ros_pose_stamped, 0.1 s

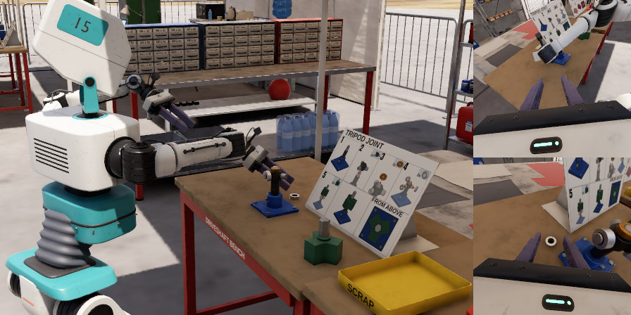R 660 -286 56, 34 -76 -56, -92 -40 0, 59. L 522 66 229, 21 -82 -53, -97 -25 -1, 48. Base. Camera -833 -1342 743, 72 62 -31, 66 -76 0
right_pose: {position: {x: 0.6605, y: -0.2860, z: 0.0564}, orientation: {x: 0.738, y: -0.483, z: 0.395, w: 0.257}}
right_gripper: {position: 0.0589}
left_pose: {position: {x: 0.5217, y: 0.0663, z: 0.2286}, orientation: {x: 0.689, y: -0.537, z: 0.386, w: 0.296}}
left_gripper: {position: 0.0476}
base: {forward: 0.0000, left: 0.0000, turn_left: 0.000}

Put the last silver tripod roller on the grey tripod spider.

right_pose: {position: {x: 0.6618, y: -0.2878, z: 0.0534}, orientation: {x: 0.738, y: -0.483, z: 0.395, w: 0.257}}
left_pose: {position: {x: 0.5218, y: 0.0664, z: 0.2286}, orientation: {x: 0.689, y: -0.537, z: 0.386, w: 0.296}}
